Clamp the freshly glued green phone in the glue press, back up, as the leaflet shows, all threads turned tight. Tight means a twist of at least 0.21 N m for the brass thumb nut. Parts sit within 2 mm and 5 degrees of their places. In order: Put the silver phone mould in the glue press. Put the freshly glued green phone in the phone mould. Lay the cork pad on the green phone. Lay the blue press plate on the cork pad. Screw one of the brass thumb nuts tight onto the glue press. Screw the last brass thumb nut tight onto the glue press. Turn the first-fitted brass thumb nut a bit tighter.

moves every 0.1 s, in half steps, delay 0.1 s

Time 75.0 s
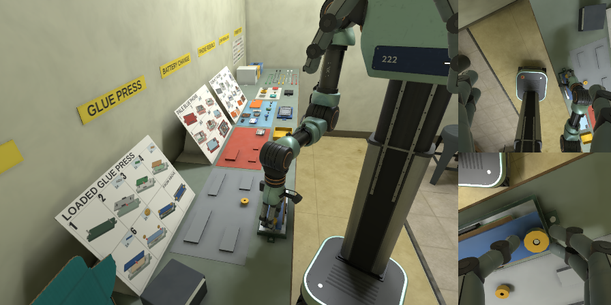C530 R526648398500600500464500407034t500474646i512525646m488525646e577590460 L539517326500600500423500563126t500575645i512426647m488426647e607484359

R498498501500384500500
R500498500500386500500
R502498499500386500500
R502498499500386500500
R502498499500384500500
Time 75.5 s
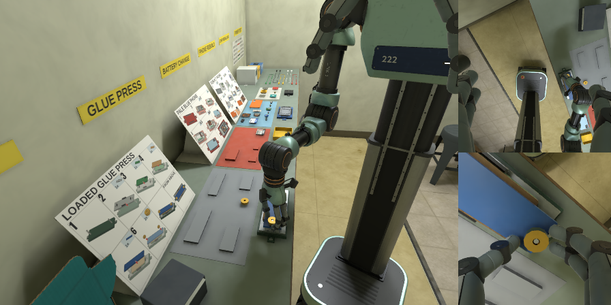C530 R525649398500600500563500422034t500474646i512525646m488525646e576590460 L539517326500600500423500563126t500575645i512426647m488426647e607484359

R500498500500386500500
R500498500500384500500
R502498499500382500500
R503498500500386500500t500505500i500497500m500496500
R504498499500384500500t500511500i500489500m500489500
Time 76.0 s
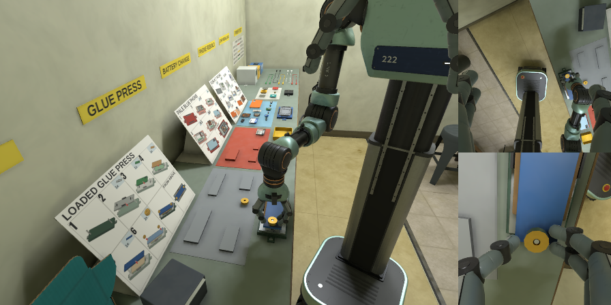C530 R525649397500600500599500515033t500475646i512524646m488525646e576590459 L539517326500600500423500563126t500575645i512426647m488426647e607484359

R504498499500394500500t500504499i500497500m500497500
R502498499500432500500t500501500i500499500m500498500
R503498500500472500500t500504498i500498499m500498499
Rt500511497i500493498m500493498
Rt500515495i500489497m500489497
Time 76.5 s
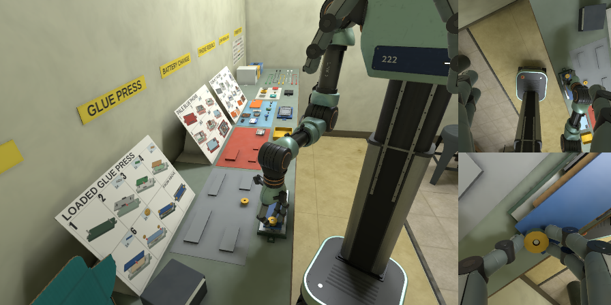C530 R525649397500600500578500562022t500480645i512519646m488519646e576590459 L539517325500600500422500563126t500575645i512426647m488426647e607484359

R503496500500508500500t500512496i500492498m500492498
R504496502500548500500
R502498503500590500500
R502498503501610502500t500512496i500492497m500491497
R504498502501612502500t500513495i500491497m500490497
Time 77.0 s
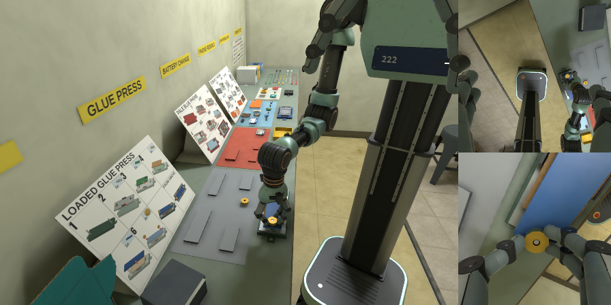C530 R525649398500600500599500513021t500481645i512519646m488519646e576590459 L539517326500600500422500563126t500575645i512426647m488426647e607484359

R504498502498614501500t500515494i500490496m500489496
R504496502498616501500i500489496m500488496
R504496502500616500500
R503498500500616500500i500490497
R503498500500616500500
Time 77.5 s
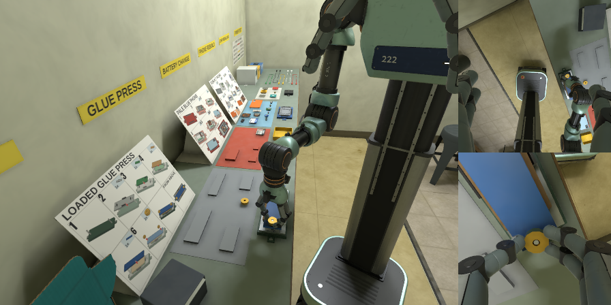C530 R526649398500600500553500415021t500481645i512518646m488518646e576590460 L539516326500600500423500563126t500575645i512426647m488426647e607484359

R504496502500616500500
R503496500500616500500
R503498500501618502500
R503498500501618502500
R503496500498616501500
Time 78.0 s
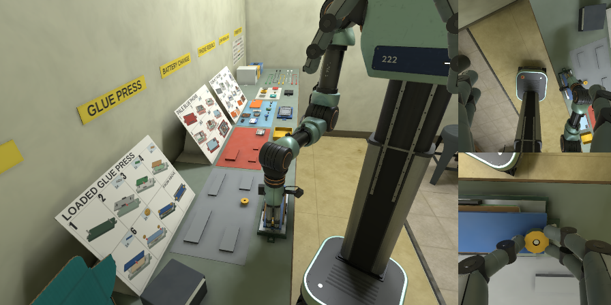C530 R526649398500600501462500407021t500481645i512518646m488518646e576590460 L539517326500600500423500563126t500575645i512426647m488426647e607484359

R503496500498614501500
R503498500500616500500
R502498499500616500500
R502496499500614500500
R502496499500618500500
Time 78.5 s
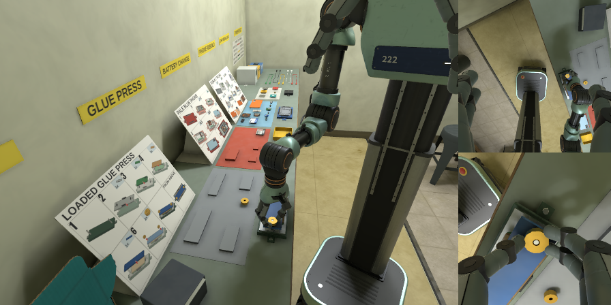C530 R526649397500600500401500485021t500481645i512518646m488518646e577590459 L539517325500600500422500563126t500575645i512426647m488426647e607484359

R502498499500616500500
R501498502501614502500
R501496502501614502500
R501498502500614500500
R501498502498614501500
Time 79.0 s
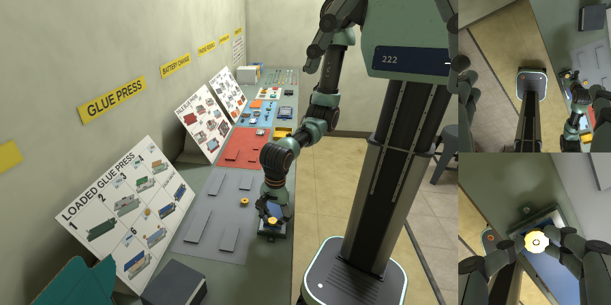C530 R526649397500600500438500579021t500481645i512518646m488518646e576590459 L539517325500600500422500563126t500575645i512426647m488426647e607484359

R501496502498616501500
R501496502500614500500t500512496i500492497m500491497
R501498502500614500500t500504499i500497499m500497499
R501498502500608500500t500499500i500501500m500501500
R501496502500570500500t500498500i500502500m500502500
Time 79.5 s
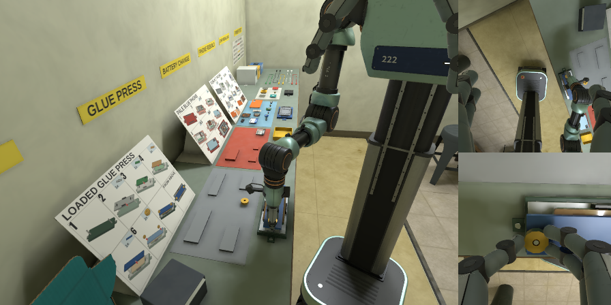C530 R525649397500600500542500591024t500479646i512519646m488520646e576590459 L539516326500600500423500563126t500575645i512426647m488426647e607484359

Rt500497500i500503500m500503500
R503498500t500497500i500504500m500503500
Ri500503500
R503498500500492500500t500498500i500503500m500503500
R503498500500454500500t500498500
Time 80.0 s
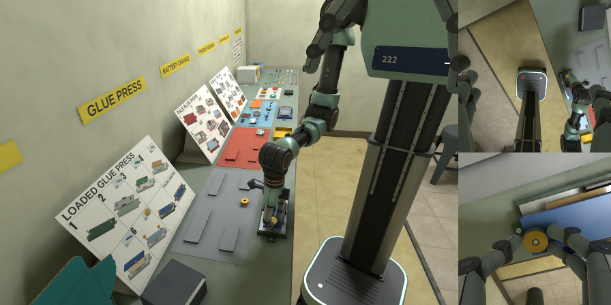C530 R526649397500600500541500591032t500475646i512524646m488524647e576590459 L539517326500600500423500563126t500575645i512426647m488426647e607484359

R503498500500412500500i500502500
R503498500500390500500
R504498499500384500500
R504498499500384500500
R504498502500386500500
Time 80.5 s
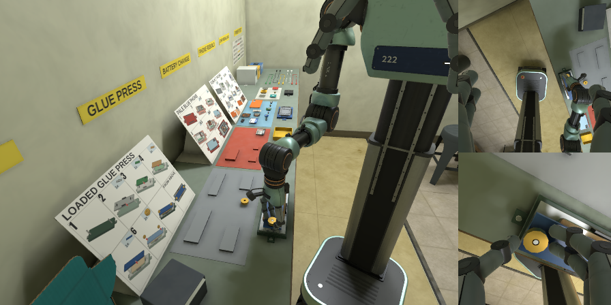C530 R526649397500600500455500589034t500474646i512525646m488525647e576590459 L539517326500600500423500563126t500575645i512426647m488426647e607484359

R502498503500384500500
R502498503500384500500
R502498503500386500500
R504498502500384500500
R502498503500386500500
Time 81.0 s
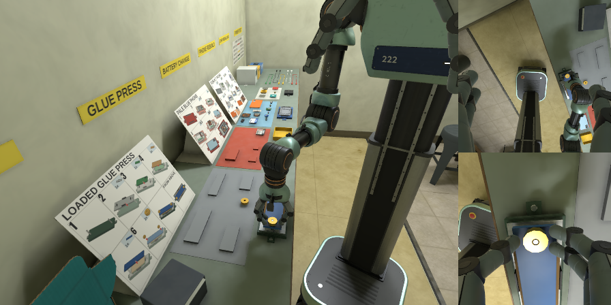C530 R526649397500600500400500506034t500474646i512525646m488525647e577590459 L539517326500600500422500563126t500575645i512426647m488426647e607484359

R502498503500384500500
R501498502500386500500
R501498502500384500500
R501498502500386500500
R501498502502386499500
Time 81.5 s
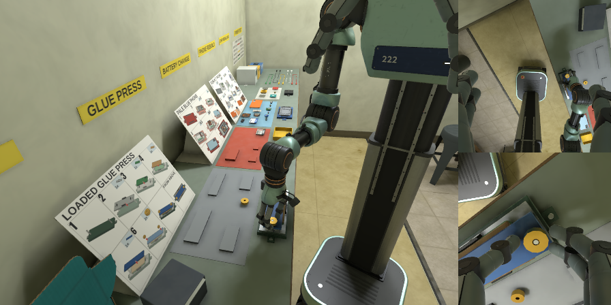C530 R526649398500600500445500417034t500474646i512525646m488525647e577590460 L539517326500600500423500563126t500575645i512426647m488426647e607484359

R501496502502384499500
R498496501500384500500
R500498500500384500500
R500498500500382500500
R502498499500382500500
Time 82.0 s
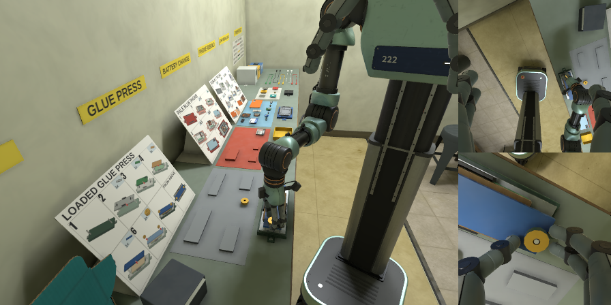C530 R525649398500600500555500416034t500474646i512525646m488525647e576590460 L539517326500600500422500563126t500575645i512426647m488426647e607484359

R500498500500386500500
R502498499500386500500
R502498499500386500500
R502498499500386500500
R503498500500384500500t500505500i500496500m500496500
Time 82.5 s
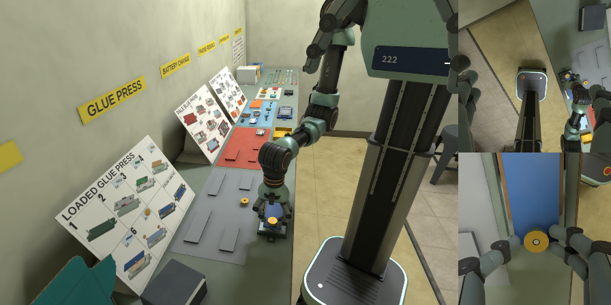C530 R525649397500600500600500495034t500474646i512525646m488525647e576590459 L539517326500600500423500563126t500575645i512426647m488426647e607484359

R503498500500386500500t500511500i500489500m500489500
R503498500500392500500t500505499i500497500m500497500
R502498499500432500500t500501500i500498500m500498500
Rt500506498i500497499m500496499
Rt500512496i500492497m500492497
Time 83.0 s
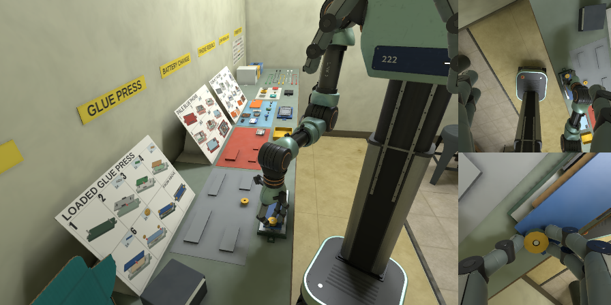C530 R525649397500600500579500562023t500480646i512520647m488519647e576590459 L539517326500600500423500563126t500575645i512426647m488426647e607484359

R503496500t500517494i500488496m500488496
R503496500500508500500i500488496m500488496
R504496502500546500500
R502496503501588502500t500515494i500488496
R502496503501610502500
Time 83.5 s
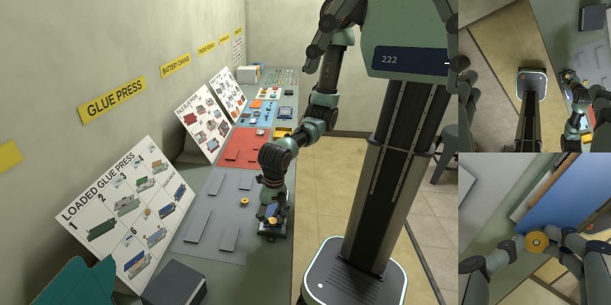C530 R525649397500600500597500524020t500481646i512519646m488518646e576590459 L539517325500600500422500563126t500575645i512426647m488426647e607484359

R502496503500616500500
R502496503498614501500
R504496502498616501500
R504496502500616500500
R504496502500616500500
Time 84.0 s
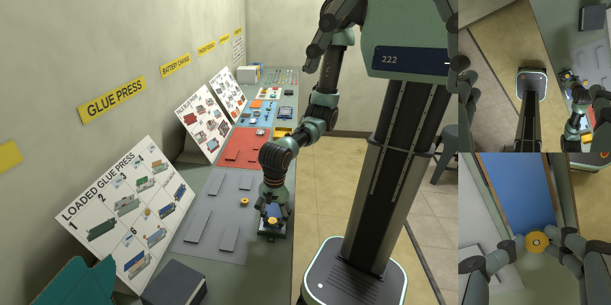C530 R525649398500600500570500428020t500481646i512519646m488518646e576590460 L539516326500600500423500563126t500575645i512426647m488426647e607484359

R504496502500616500500
R504496502500616500500
R503496500500616500500
R503498500501614502500
R503496500501614502500
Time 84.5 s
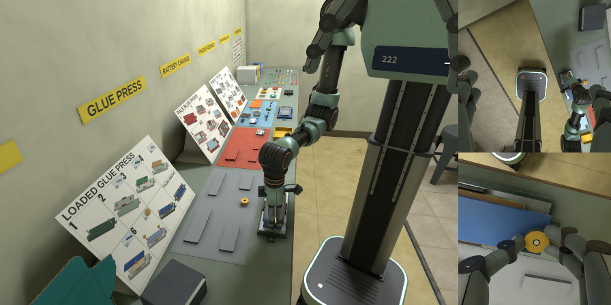C530 R526649398500600500473500404020t500481646i512519646m488518646e576590460 L539516326500600500423500563126t500575645i512426647m488426647e607484359

R503496500498618501500
R503498500498616501500
R503496500500614500500
R502496499500616500500
R502498499500614500500
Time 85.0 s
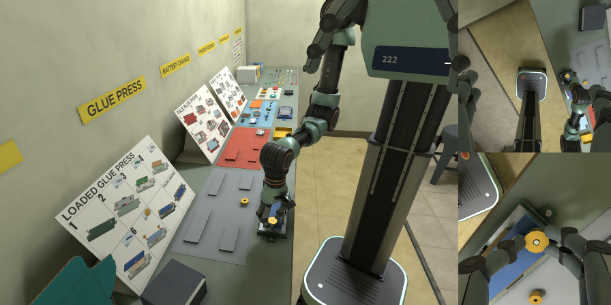C530 R526649398500600500406500466020t500481646i512519646m488518646e577590460 L539517325500600500422500563126t500575645i512426647m488426647e607484359

R502496499500614500500
R502496499500614500500
R500498500501616502500
R500496500500614503500
R501496502498614501500
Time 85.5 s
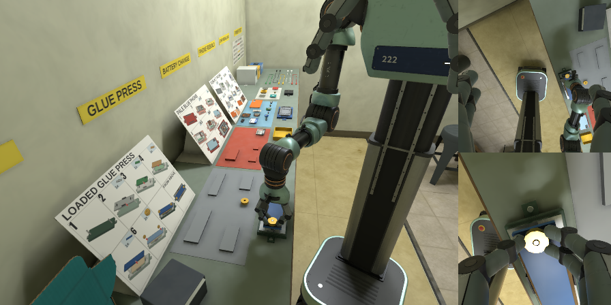C530 R526649397500600500431500572020t500481646i512519646m488518646e577590459 L539517325500600500422500563126t500575645i512426647m488426647e607484359

R501496502500614500500
R501496502500614500500
R501496502500614500500t500512495i500491497m500492497
R501496502500618500500t500504499i500497499m500497499
R501496502500608500500t500499500i500501500m500501500
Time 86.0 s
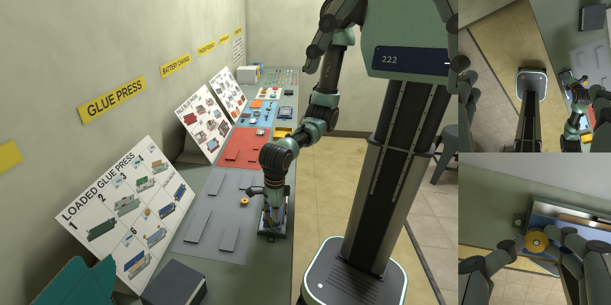C530 R526649397500600500517500599021t500481646i512519646m488518646e576590459 L539517325500600500422500563126t500575645i512426647m488426647e607484359

R501496502501568502500t500498500i500502500m500502500
R501498502501526502500t500497500i500503500m500503500
R503498500t500497500i500504500m500504500
Ri500502500m500503500
R503498500500492500500t500497500i500502500m500503500
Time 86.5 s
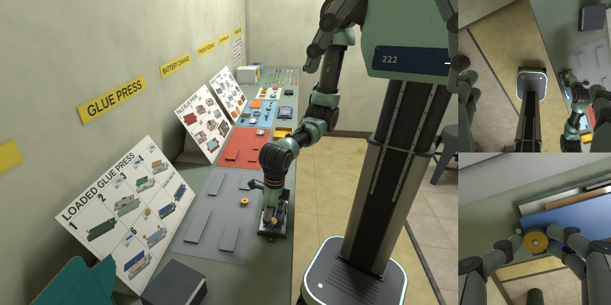C530 R526649397500600500546500589030t500476646i512523646m488523647e576590459 L539516326500600500423500563126t500575645i512426647m488426647e607484359

R503498500500454500500
R503498500500414500500i500502500
R503498500500394500500m500501500
R506498501500388500500
R506498501500386500500
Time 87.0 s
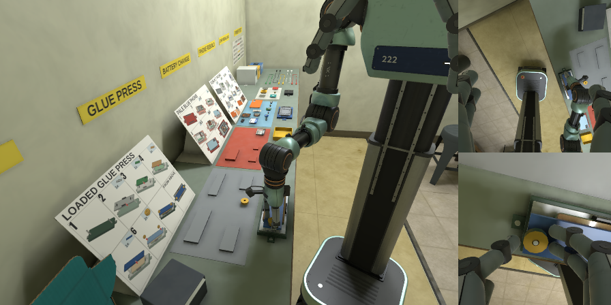C530 R526649397500600500476500597034t500474646i512525646m488525647e577590459 L539517326500600500423500563126t500575645i512426647m488426647e607484359

R504498502500388500500
R502498503500388500500
R502498503500388500500
R502498503502388499500
R502498503502386499500
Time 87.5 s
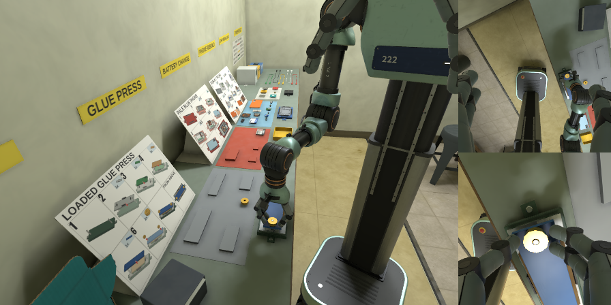C530 R526649398500600500402500521034t500474646i512525646m488525647e577590459 L539517326500600500423500563126t500575645i512426647m488426647e607484359

R501498502500386500500
R503498500500388500500
R502498503500386500500
R502498503500386500500t500506499i500496500m500496500
R501498502500390500500i500489500m500489500
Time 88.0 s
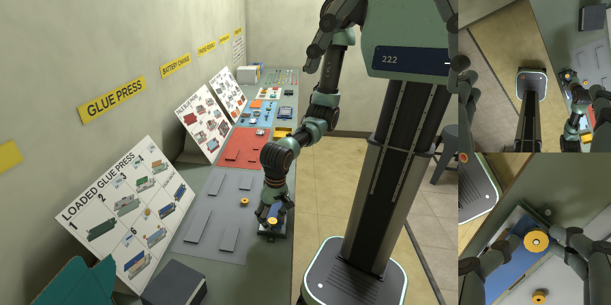C530 R526649398500600500424500435032t500475646i512524646m488524647e577590460 L539517326500600500422500563126t500575645i512426647m488426647e607484359

R501498502500396500500t500506500
R501498502500432500500t500505500i500495500m500498500
Rt500503499i500498499m500498499
R504498502502496499500t500509496i500494497m500494497
Rt500514495i500489496m500489496
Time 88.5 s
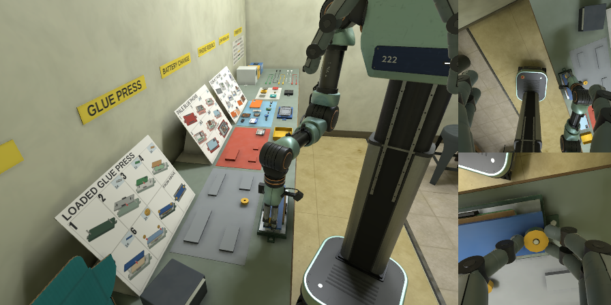C530 R526649398500600500465500406022t500480645i512519647m488519647e577590460 L539517326500600500422500563126t500575645i512426647m488426647e607484359

R503498500t500514494i500487495m500488495
R503498500500508500500i500487496m500487496
R503498500498544501500
R504496499498586501500t500514495
R504496499500608500500m500488496
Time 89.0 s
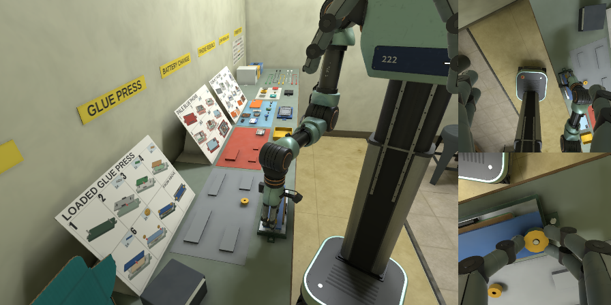C530 R526649398500600500431500428021t500481645i512518646m488518647e577590460 L539516326500600500422500563126t500575645i512426647m488426647e607484359

R504498499500610500500
R504498499500612500500
R503498498500608500500
R502498499500612500500
R502498499500612500500
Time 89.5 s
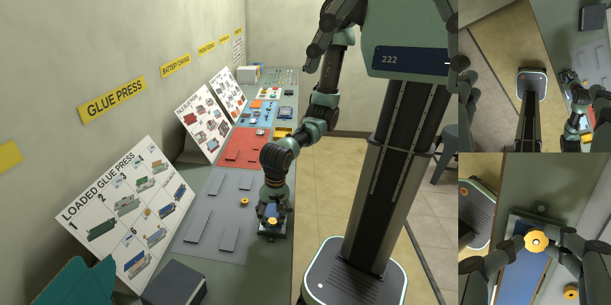C530 R526649398500600500400500510021t500481645i512518646m488518647e577590459 L539516326500600500423500563126t500575645i512426647m488426647e607484359

R502498499500614500500
R502498499501610502500
R502498499501610502500
R500498500498612501500
R500498500498612501500
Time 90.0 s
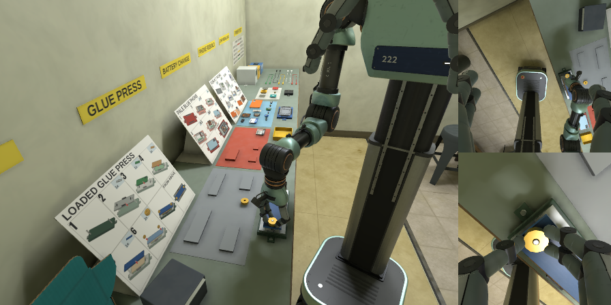C530 R526649397500600500466500594021t500480645i512518646m488518647e576590459 L539517326500600500423500563126t500575645i512426647m488426647e607484359

R500498500500612500500
R500498500500610500500
R498498501500602500500
R501498502501568502500
R501498502
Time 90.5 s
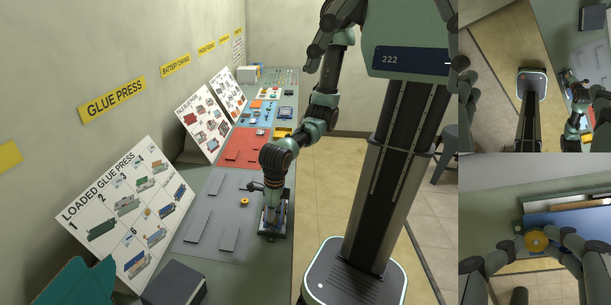C530 R526649397500600500543500590021t500480645i512518646m488518647e576590459 L539517325500600500422500563126t500575645i512426647m488426647e607484359

hold
R501498502500500500500
Rt500511496i500491497m500491497
R501496502t500504499i500497499m500497499
Rt500499500i500501500m500501500
Rt500498500i500502500m500502500
Rt500497500i500503500m500503500
Rt500496500i500504500m500504500
Rt500492500i500508500m500509500
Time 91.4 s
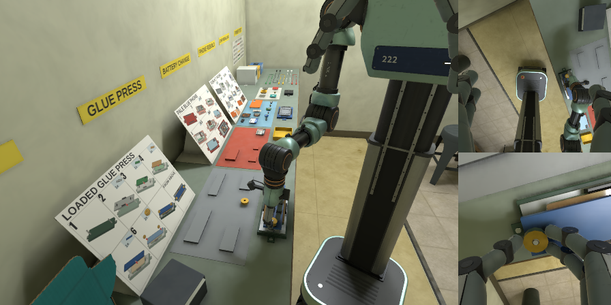C530 R526649397500600501543500590028t500476646i512522647m488521647e576590459 L539516326500600500423500563126t500575645i512426647m488426647e607484359

Rt500494500m500507500
hold
hold
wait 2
R503494500498498501500t500499500i500502500m500502500
R503470500498482501500
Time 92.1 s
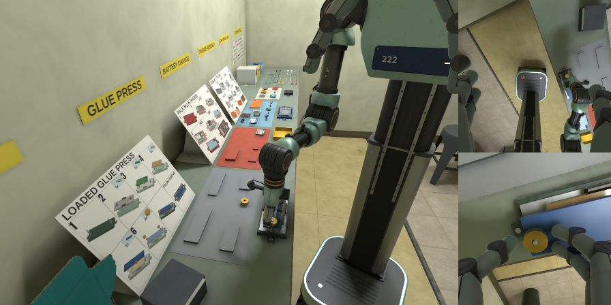C530 R525649397500600500543500590042t500470646i512529647m488529647e576590459 L539517326500600500423500563126t500575645i512426647m488426647e607484359

R501448504500462503500t500498500i500502500
R496448518502434509500
R489464533503414510500
R485484543505402511500
R481500549508402511500
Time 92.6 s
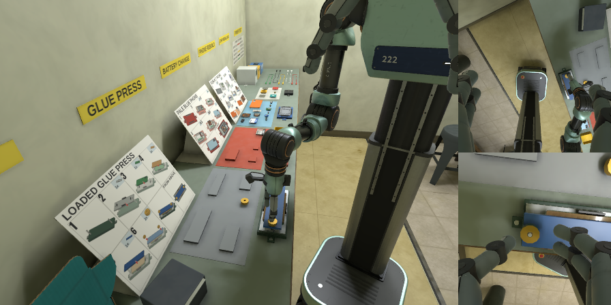C530 R523639403493600499482499598045t500468646i512530647m488530647e577590465 L539517325500600500423500563126t500575645i512426647m488426647e607484359

R479508553508400511500
R479508553508400511500
R481508551509402513500
R481508551511402515500
R481510551513400515500
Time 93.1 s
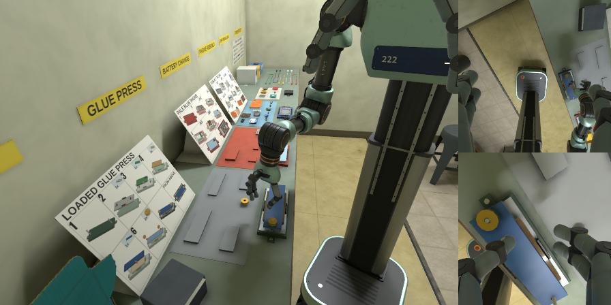C530 R517642416483598497412486546045t500468646i512530647m488530647e575589482 L539517326500600500423500563126t500575645i512426647m488426647e607484359

R479510550515402514500
R481510551518402514500
R481508551519402516500
R481508551516404515500
R481506549516408515500
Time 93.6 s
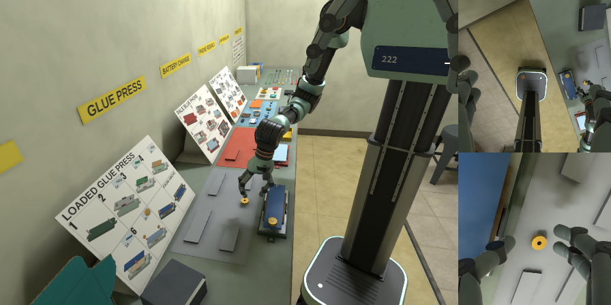C530 R512644428475596493409474467045t500468646i512530647m488530647e570582501 L539517326500600500423500563126t500575645i512426647m488426647e607484359

R487504539514426512500
R491504529509448508500
R495500514504472505500
R501498504501490502500
hold
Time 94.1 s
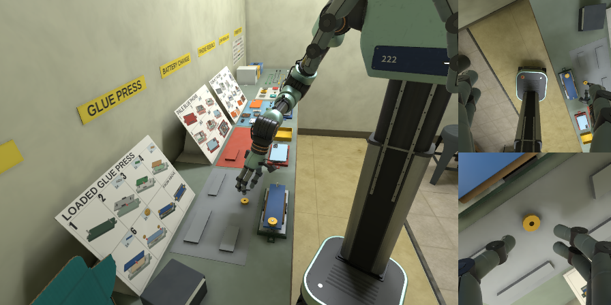C530 R508646436472595488439472426045t500468646i512530647m488530647e565576510 L539517326500600500423500563126t500575645i512426647m488426647e607484359

R503498500
R503500500502500499500t500503500i500497500m500497500
R499506498504500492500t500504499i500497499m500496499
R496514498507500482500t500503500i500498500m500498500
R490524497511502475500t500505499i500496499m500496499
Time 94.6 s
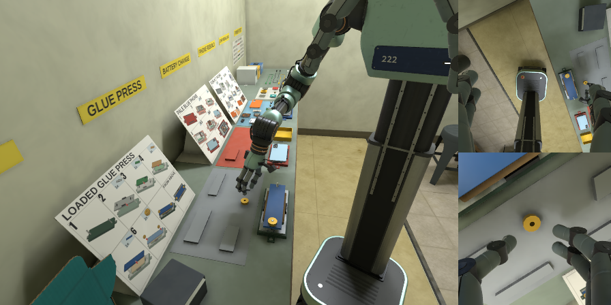C530 R508647436475596490438476426040t500471645i512528646m488527647e563577507 L539516326500600500422500563126t500575645i512426647m488426647e607484359

R489530495513500471500t500500501i500499500m500501500
R491532494512500472500t500499500m500501500
R492534496509500476500
R499534498507500485500
R503532500504500495500
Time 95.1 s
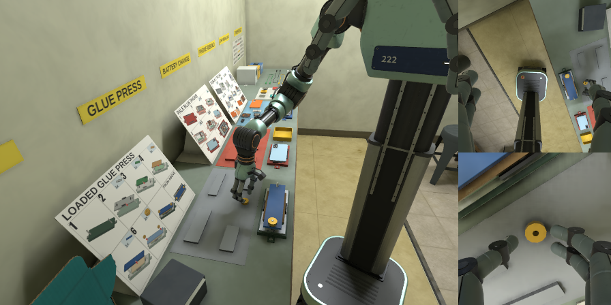C530 R505656435499600499434499425039t500472645i512527646m488527646e557581494 L539517325500600500423500563126t500575645i512426647m488426647e607484359

R504520502
R503504500500500500500
hold
Rt500504500i500497500m500496500
Rt500512500i500489500m500488500
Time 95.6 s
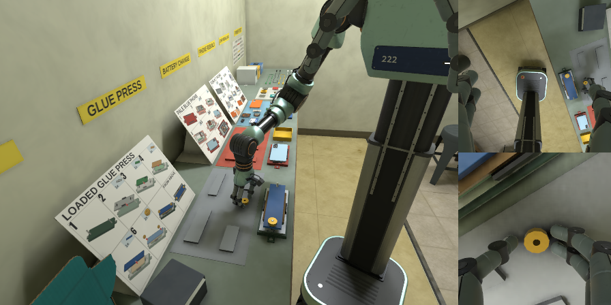C530 R506660435500600500434500424039t500472645i512527646m488527646e558582492 L539516326500600500422500563126t500575645i512426647m488426647e607484359

Ri500489500
Rt500502500i500498500m500498500
Rt500504498i500497499m500497499
Rt500510496i500493497m500493497
Rt500512496i500491497m500491497
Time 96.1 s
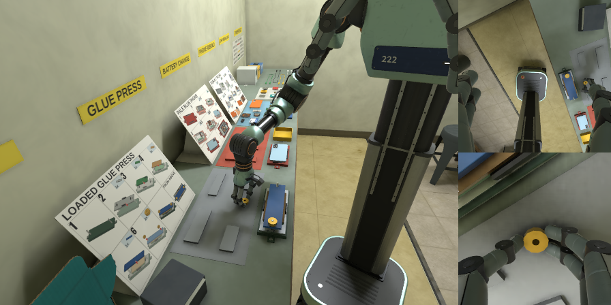C530 R506660435500600500434500424022t500480645i512520646m488519647e558582492 L539517326500600500423500563126t500575645i512426647m488426647e607484359

R503498500t500512496i500490497m500491497
Rm500491497
Rm500490497
hold
R503492500500496500500
R503470500500480500500
R503446500500460500500
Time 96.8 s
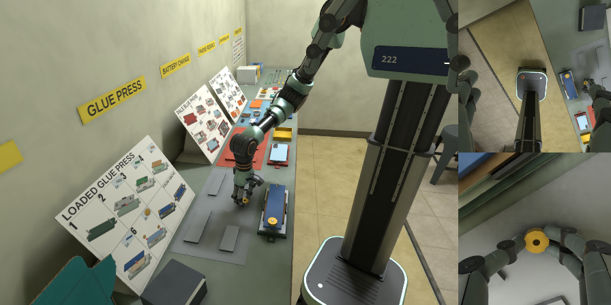C530 R506658435500600500439500421020t500482645i512519646m488518646e557582493 L539517326500600500423500563126t500575645i512426647m488426647e607484359

R506430501500440500500
R510424503500424500500
R519436506500414500500
R529456509500410500500
R535476511500406500500
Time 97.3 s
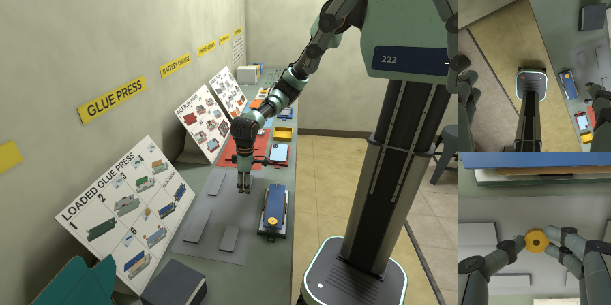C530 R509642436500600500503500400020t500482645i512519646m488518646e553577502 L539517326500600500423500563126t500575645i512426647m488426647e607484359

R542488514502402499500
R545496514502400499500
R545496514500400500500
R544498512500400500500
R544498512500402500500
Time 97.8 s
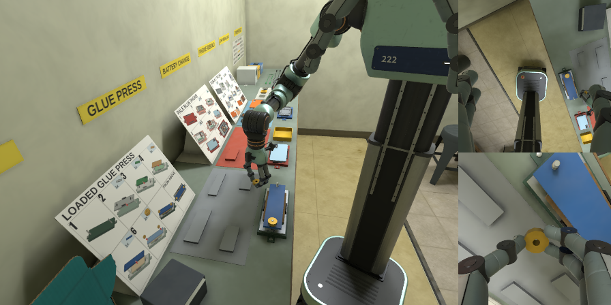C530 R520641439499600500580500440020t500482645i512519646m488518646e559575508 L539517326500600500422500563126t500575645i512426647m488426647e607484359

R544498512500402497500
R543496515502402499500
R543496515500402500500
R545498514500400500500
R544498512500402500500
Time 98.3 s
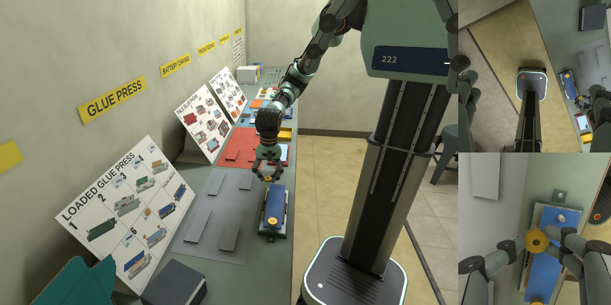C530 R531640443500600500597500525020t500482645i512519646m488518646e566574514 L539517326500600500422500563126t500575645i512426647m488426647e607484359

R542500514500408500500
R532512509500430500500
R518524504500456500500
R508520501500478500500
hold
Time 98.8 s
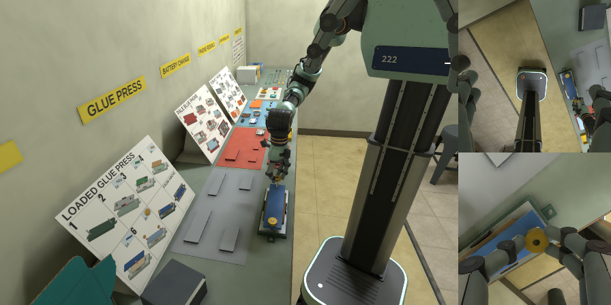C530 R537644445500600500569500572020t500482645i512519646m488518646e574575514 L539517326500600500422500563126t500575645i512426647m488426647e607484359

hold
hold
hold
R504500502
R504506502
R504508502
